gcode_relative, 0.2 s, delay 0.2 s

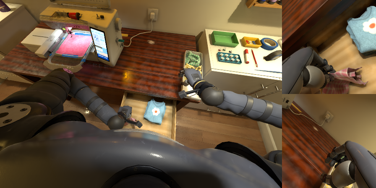R 463 -161 327, 38 11 -92, 88 27 39, 24, tips 15 27 125, 21 66 125, 4 66 125, -12 67 122, -27 69 109. L 228 116 149, -15 0 -99, -99 0 15, 0, tips 11 -41 125, 22 -51 126, 1 -52 126, -12 -47 121, -28 -50 110. Base. Camera 109 11 803, 41 8 -91, 19 -98 0

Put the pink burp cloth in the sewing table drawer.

T1 G91 G1 X0.0 Y0.0 Z0.0 A0.0 B0.0 C0.0 S24.4
T2 G91 G1 X14.6 Y0.2 Z-14.2 A0.0 B0.0 C0.0 S0.3
